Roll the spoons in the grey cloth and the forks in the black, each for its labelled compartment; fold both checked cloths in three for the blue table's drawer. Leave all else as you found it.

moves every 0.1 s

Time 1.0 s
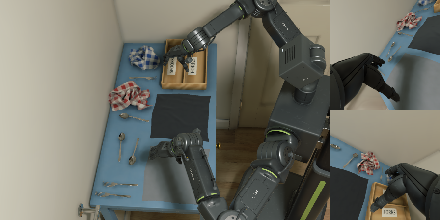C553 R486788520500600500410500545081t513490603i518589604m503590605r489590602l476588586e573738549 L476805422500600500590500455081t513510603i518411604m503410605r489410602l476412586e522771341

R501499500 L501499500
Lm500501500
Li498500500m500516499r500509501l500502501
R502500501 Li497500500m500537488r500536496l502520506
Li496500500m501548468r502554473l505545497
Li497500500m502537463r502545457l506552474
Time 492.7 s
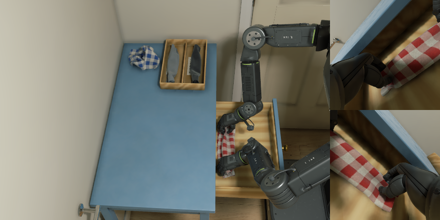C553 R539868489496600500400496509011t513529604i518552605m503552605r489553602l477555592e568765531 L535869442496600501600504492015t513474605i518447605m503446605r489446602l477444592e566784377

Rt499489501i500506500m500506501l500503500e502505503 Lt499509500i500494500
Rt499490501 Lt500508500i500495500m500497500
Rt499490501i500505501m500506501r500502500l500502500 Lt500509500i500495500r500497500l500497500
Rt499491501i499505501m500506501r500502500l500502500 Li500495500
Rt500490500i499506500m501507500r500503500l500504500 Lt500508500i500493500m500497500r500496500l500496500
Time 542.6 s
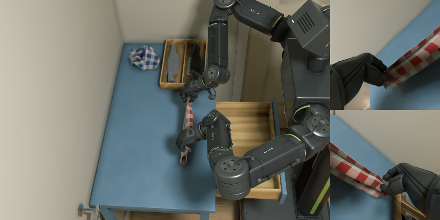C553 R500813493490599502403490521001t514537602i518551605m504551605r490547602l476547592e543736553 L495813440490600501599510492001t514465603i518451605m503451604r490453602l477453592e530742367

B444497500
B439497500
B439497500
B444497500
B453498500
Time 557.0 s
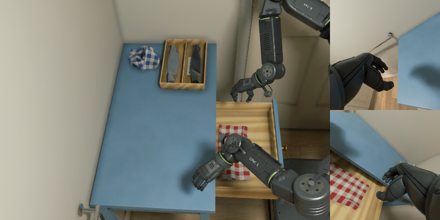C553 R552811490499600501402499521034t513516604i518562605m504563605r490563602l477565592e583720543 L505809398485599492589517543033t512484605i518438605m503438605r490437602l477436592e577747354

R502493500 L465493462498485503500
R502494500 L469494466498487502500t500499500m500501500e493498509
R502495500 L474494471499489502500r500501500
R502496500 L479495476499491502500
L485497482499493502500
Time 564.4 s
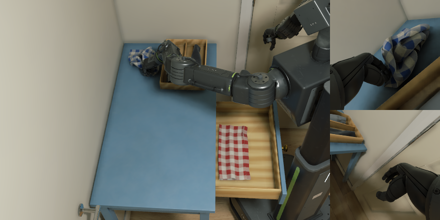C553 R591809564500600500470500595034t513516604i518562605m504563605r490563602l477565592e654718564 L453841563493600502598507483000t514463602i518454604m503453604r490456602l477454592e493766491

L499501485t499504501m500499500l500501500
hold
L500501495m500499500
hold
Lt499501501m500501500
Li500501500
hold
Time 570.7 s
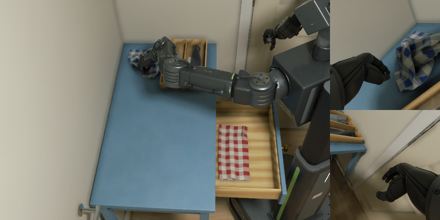C553 R591809564500600500470500595034t513516604i518562605m504563605r490563602l477565592e654718564 L450828556493600501598507483000t512464604i518454606m503456605r489459602l477458592e488758482

L500460486500502502500i500505500r500499500
L501466488500502502500t501494498i500505498
L501477492t502487495i499508497m501503498
Lt502483493i499509496m501505498
Lt501493498i500504498m500502499
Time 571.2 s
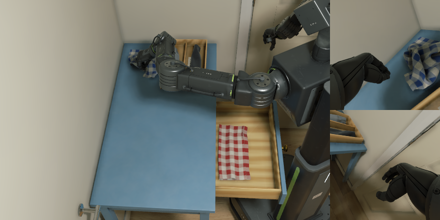C553 R591809564500600500470500595034t513516604i518562605m504563605r490563602l477565592e654718564 L450818553491600502598509481000t512461603i518455606m504458605r489458602l477456591e485753475

Lt501498499i500503499m500501500
Li500503499
L502501500t500500499i500502499m500500499r500498500l500499501
L502504502500499500500t500502500i500501500m500499500l500498500
L502510506500498499500t500509500i500494500m500493500r500491500l500494500
L503515509500498498500t500505500i500497500m500497500r500496500l500495500
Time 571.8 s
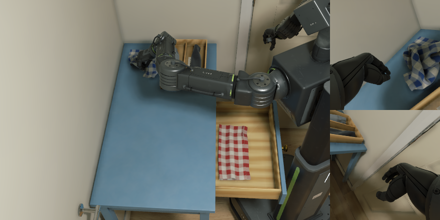C553 R591809564500600500470500595034t513516604i518562605m504563605r490563602l477565592e654718564 L450819554492600501598509482000t512465604i518455606m503456605r489455602l477454591e485753476

L503520511500497497500t500508501i499494500m500492500r500493500l500492500
L504523512500497497500t500502501i499498500m500497500r500498500l500497500
L503524511500496498500t500507501i500494500m500492501r500493500l500493500
L503523511500497498500t500502500i500498500m500498500r500498500l500499500
L503522509500497498500t500506500i500494500m500494500r500494500l500494500
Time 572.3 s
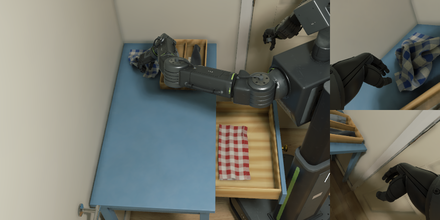C553 R591809564500600500470500595034t513516604i518562605m504563605r490563602l477565592e654718564 L451829559496600501599504487014t512474605i518447605m503447606r489447602l477446592e489759484

L502522507500497498500t500501500i500499500m500500499r500500499l500499500
L502520505500496499500t500506500i500495500m500495500r500494500l500494500
L501518504500497499500t500506500i500494500m500494500r500494500l500494500
L502515502
L501513501
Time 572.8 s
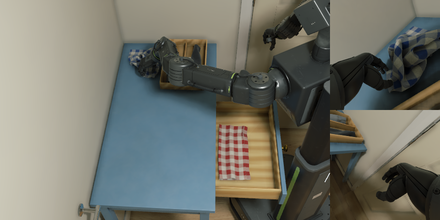C553 R591809564500600500470500595034t513516604i518562605m504563605r490563602l477565592e654718564 L451837561498600500600502491027t512480605i518441606m503441605r489440602l477439592e493765490

L501511500
L501509499
L501507499
L501505499
Lt501501500
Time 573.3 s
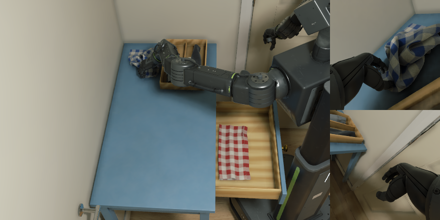C553 R592809564500600500470500595034t513516604i518562605m504563605r490563602l477565592e654718564 L451841561498600500600502491029t512481604i518439606m503439605r489439602l477438592e494767491

L501504499
Lt501502500
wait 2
Lt501501501i500502500m500501500r500502500l500502500
Lt501499500r500505500l500505500
Lt501492499i500506499m500502500r500506500l500506500
Lt502485497i500509498m500504499
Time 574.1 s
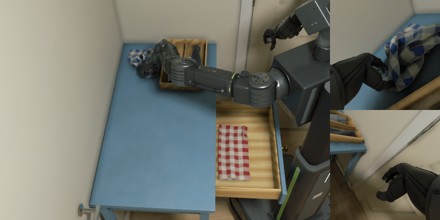C553 R592809564500600500470500595034t513516604i518562605m504563605r490563602l477565592e654718564 L452841561499600500600501491027t512480604i518442605m503440605r489443602l476442592e494767491

Lt502483496i500509498m500505499r500503500
Lt502486496i500507498m500505499r500502500l500502500
Lt501492498i500505499m500504500r500503500l500503500
Lt500499500i500503500r500504500l500504500
Lt499504502i500500501
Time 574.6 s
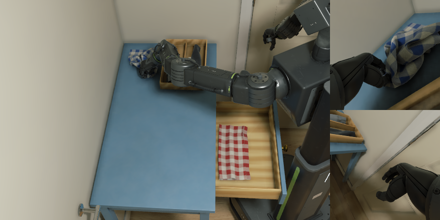C553 R591809564500600500470500595034t513516604i518562605m504563605r490563602l477565592e654718564 L451841562498600500600502491002t514464600i518451603m503447604r489448602l476446592e494767491

Lt499505503r500503500l501503500
Lt499505502
Lt499505502i500498501m500500501r500499500l500499500
Lt499508502i500496501m500498501r500497500l500498500
Lt500501501i500499500m500499500r500501500l500501500
Lt500494498i500503499m500501499
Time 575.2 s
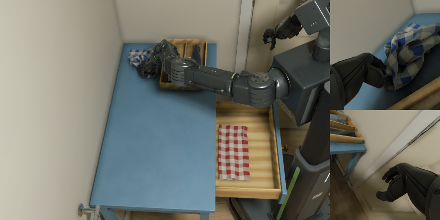C553 R592809564500600500470500595034t513516604i518562605m504563605r490563602l477565592e654718564 L451841562498600500600502491007t513468602i518450604m503447604r489449602l477448592e494767491

Lt501488496i500507498m500503499
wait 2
Lm500502500r500501500l500501500
Lt501492497
Li499506499m500502500r500501500l500501500
Lt501491497r500501500l500501500
Li499506498r500501500l500501500
Lt501490496i500507498m500502500r500502500l500502500
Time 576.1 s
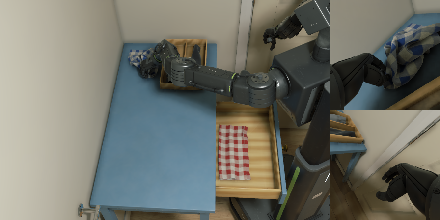C553 R592809564500600500470500595034t513516604i518562605m504563605r490563602l477565592e654718564 L451841562498600500600502491000t513463602i517452604m503451604r489453602l477452592e494767491

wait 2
Lt501489496m500502499
L501500499i499508497r500501500
L501496498l500501500
L500490498500501501500m500502499e497491498
L500481497500503501500r500501500
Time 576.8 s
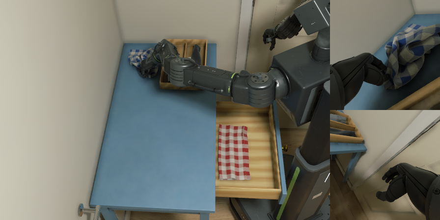C553 R591809565500600500470500595034t513516604i518562605m504563605r490563602l477565592e654718564 L451840561498600500600502490000t513463602i517451605m503452604r489455602l477454592e494766491

L500474497500504502500
L500469495500504502500
L500466493500503502500
L500462491501503502500
L500460489500504503500
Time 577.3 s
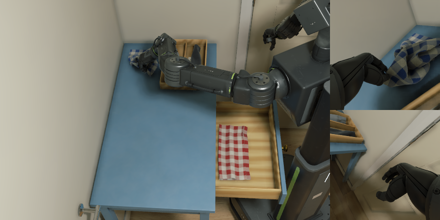C553 R591809564500600500470500595034t513516604i518562605m504563605r490563602l477565592e654718564 L451826559494600501599506485000t513463602i517451605m503452604r489456602l477454592e489759485

L499460489500504503500
L499464489500503502500e492481484
L500472491500502502500
L501481494
L501489496500501501500
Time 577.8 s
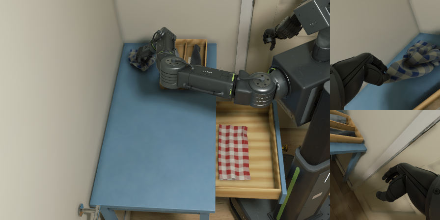C553 R591809564500600500470500595034t513516604i518562605m504563605r490563602l477565592e654718564 L450814556491600502598509481000t513463602i517451605m503452604r489456602l477454592e485752477

hold
L501498499
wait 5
L502498499
hold
hold
hold
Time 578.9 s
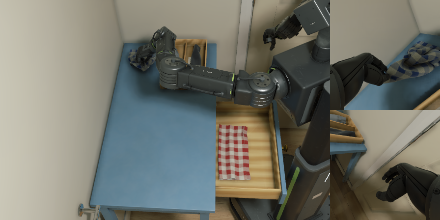C553 R591809564500600500470500595034t513516604i518562605m504563605r490563602l477565592e654718564 L450813555491600502598509481000t513463602i517451605m503452604r489456602l477454592e485751476

L500490499500502501500
L500479498501504503500
L499462496502506506500
L499450495502508509500
L497442493503510510500
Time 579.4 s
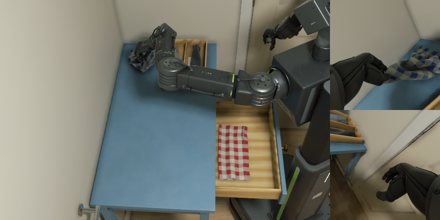C553 R591809564500600500470500595034t513516604i518562605m504563605r490563602l477565592e654718564 L449803555486599504596515476000t513462602i517451605m503452604r489456602l477454592e484748472

L497441493503511510500e496480476
L497444491503511509500
L498448491503510509500
L498452489504509508500
L498453488504509508500
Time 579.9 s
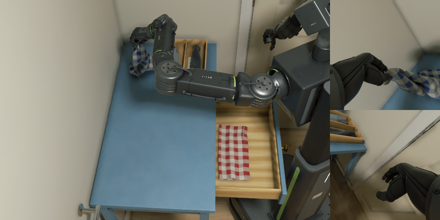C553 R591809564500600500470500595034t513516604i518562605m504563605r490563602l477565592e654718564 L447781552473596512588529462000t513462602i517451605m503452604r489456602l477454592e482741461

L498454486504509508500
L498455485504509508500
L499456484504509507500
L499458483503508507500
L500459482503508506500
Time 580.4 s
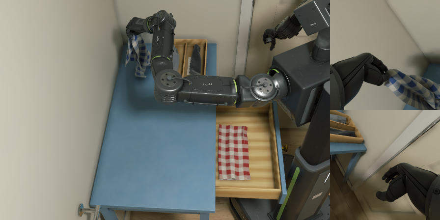C553 R591809564500600500470500595034t513516604i518562605m504563605r490563602l477565592e654718564 L446762546465591521579540454000t513462602i517451605m503452604r489456602l477454592e482740449

L500461480503507506500e501498478
L500461478503506505500e502498476
L500462475503506505500
L500464473504506504500
L500466472504506504500
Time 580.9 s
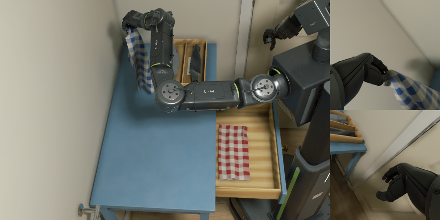C553 R591809564500600500470500595034t513516604i518562605m504563605r490563602l477565592e654718564 L445746537461587528571548448000t513462602i517451605m503452604r489456602l477454592e482741439

L500469470503504504500
L500472468502503503500
L501475462502502503500
L501477456502502502500
L501479449502502502500
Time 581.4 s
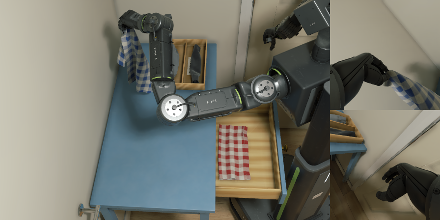C553 R591809564500600500470500595034t513516604i518562605m504563605r490563602l477565592e654718564 L445734523458584534566554447000t513462602i517451605m503452604r489456602l477454592e485745428

L502481447501502502500m500502500
L502485452501501502500
L502489463
L502494478t502489495l500501500
Li500510497
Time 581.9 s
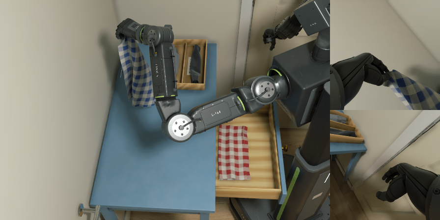C553 R591809564500600500470500595034t513516604i518562605m504563605r490563602l477565592e654718564 L445729505457583536563556447000t513462602i517451605m503453604r489456602l477454592e488752418

hold
hold
Lm500502499r500501500
hold
hold
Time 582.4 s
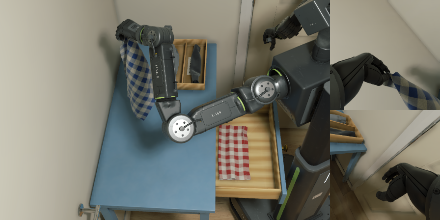C553 R591809564500600500470500595034t513516604i518562605m504563605r490563602l477565592e654718564 L445729504457583536563556447000t513462602i518452605m503453604r489456602l477455592e488752418

hold
hold
hold
hold
hold
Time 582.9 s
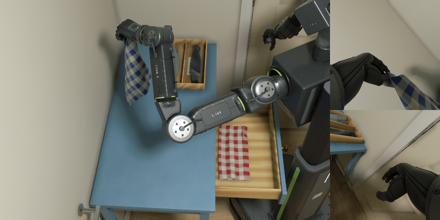C553 R591809564500600500470500595034t513516604i518562605m504563605r490563602l477565592e654718564 L445729504457583536564556447000t513462602i518452605m503453604r489457602l477455592e488752418

hold
hold
hold
hold
hold
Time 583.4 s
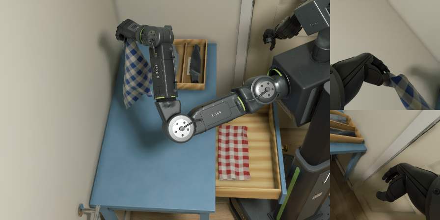C553 R591809564500600500470500595034t513516604i518562605m504563605r490563602l477565592e654718564 L445729504457583536564556447000t513462602i518452605m503453604r489457602l477455592e488752418

hold
hold
hold
hold
hold
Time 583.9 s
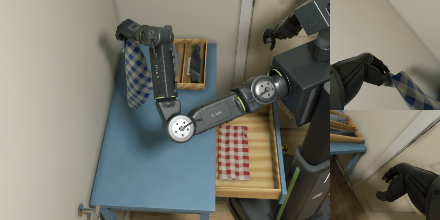C553 R591809564500600500470500595034t513516604i518562605m504563605r490563602l477565592e654718564 L445729504457583536564556447000t513462602i518452605m503453604r489457602l477455592e488752418

hold
hold
hold
hold
hold
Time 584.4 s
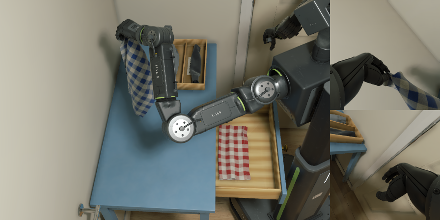C553 R591809564500600500470500595034t513516604i518562605m504563605r490563602l477565592e654718564 L445729504457583536564556447000t513462602i518452605m503453604r489457602l477455592e488752418

hold
hold
hold
hold
hold
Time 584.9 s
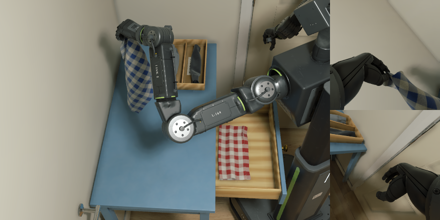C553 R591809564500600500470500595034t513516604i518562605m504563605r490563602l477565592e654718564 L445729504457583536564556447000t513462602i518452605m503453604r489457602l477455592e488752418

L502499500
L502499501 B500500501
L503499503500501500500 B500500503
L503498504 B500500504
L503498505 B500500504
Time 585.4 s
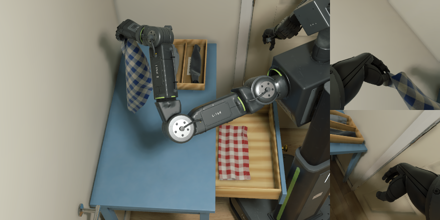C553 R591809564500600500470500595034t513516604i518562605m504563605r490563602l477565592e653718564 L445729504457583536564556447000t513462602i518452605m503453604r489457602l477455592e488752417

L504498506500501500500 B501500505
L505499507500502500500 B501500506
L505499509 B501501508
L506499510500502500500 B500501508
L506499511500502500500 B500500509
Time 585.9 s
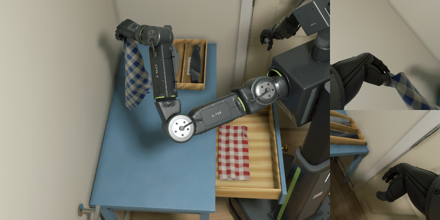C553 R588809564500600500467500595034t513516604i518562605m504563605r490563602l477565592e651718565 L445729504457583536564556447000t513462602i518452605m503453604r489457602l477455592e488751416

L507499512500503500500 B501500510
L508498514 B501500511
L507499516500503500500 B501501512
L507499517501503500500 B501501513
L508499517501504500500 B501501514
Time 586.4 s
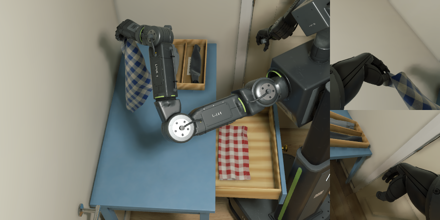C553 R583809563500600500464500593034t513516604i518562605m504563605r490563602l477565592e646718567 L444729504457583535564556447000t513462602i518452605m503453604r489457602l477455592e488748414

L509499519501504501500 B501500514
L510499520500504501500 B501500515
L510499522500504500500 B501500516
L510499522500504500500 B501501517
L510499522500504500500 B501501518
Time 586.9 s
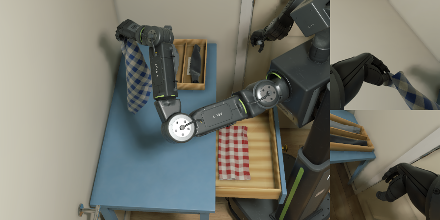C553 R577809562500600500458500591034t513516604i518562605m504563605r490563602l477565592e639718569 L445729504457583536564556447000t513462602i518452605m503453604r489457602l477455592e488745412

L510499523500505500500 B501501518
L511499525500505500500 B501500519
L512498527500505500500e495488515 B502501520
L513498528500505500500e496487513 B502501520
L512498528501505500500 B502501521
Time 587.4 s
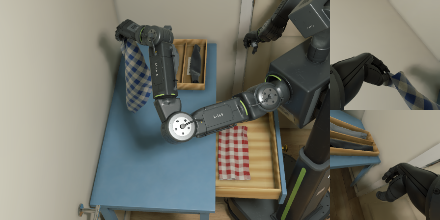C553 R569809559500600500452500588034t513516604i518562605m504563605r490563602l477565592e631718571 L445728504457583535564556447000t513462602i518452605m503453604r489457602l477455592e489741410

L512499528501505500500 B501500522
L513499528500506501500 B501501522
L514498529500506501500 B501501522
L514499531500506500500 B502501523
L513499532500506500500 B502501524
